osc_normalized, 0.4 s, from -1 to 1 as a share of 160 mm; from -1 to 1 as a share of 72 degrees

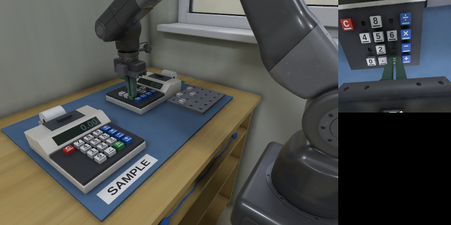R 634 -32 69, 0 0 -100, -100 -4 1, 6. Base. Camera 113 409 377, 54 -68 -50, -78 -62 1

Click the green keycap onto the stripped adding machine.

[-0.004, 0.005, -0.073, 0.000, 0.000, 0.000, 0.86, 0.000, 0.000, 0.000]
